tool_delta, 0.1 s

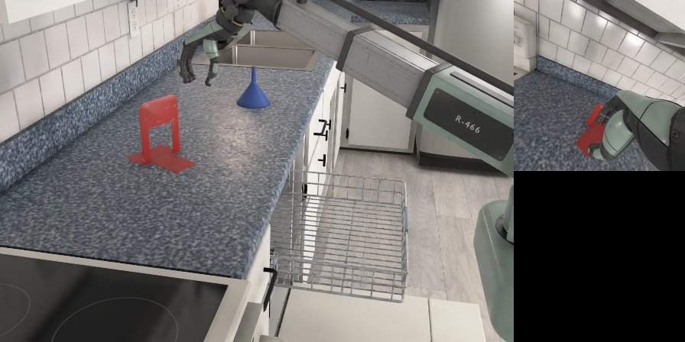R -134 366 1295, -9 99 -13, -92 -3 40, 40, tips 15 20 124, 21 74 125, 4 75 125, -12 75 122. Camera 1518, 0 42 91, 100 0 0

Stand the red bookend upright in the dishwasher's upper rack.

R477568517498505506501t500500500i500500500m500499500r500500500
